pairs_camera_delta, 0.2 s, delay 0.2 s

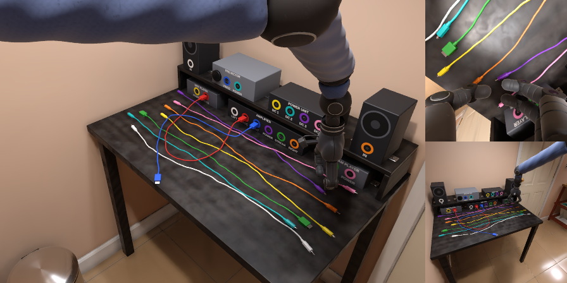R 331 111 1041, 10 80 59, 9 -60 79, 18, tips 0 -21 158, 15 19 160, -15 20 160. Base. Camera 775, 1 -80 -60

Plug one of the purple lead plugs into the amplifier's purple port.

position x=+2 y=+0 z=+4 rotation rx=+0.0 ry=+13.0 rz=+11.3 grip=+1 thumb thumb_x=+0 thumb_y=-1 thumb_z=+0 index index_x=+0 index_y=+1 index_z=+0 middle middle_x=+0 middle_y=+0 middle_z=+0 | base forward=+0 left=+0 turn_left=+0.0
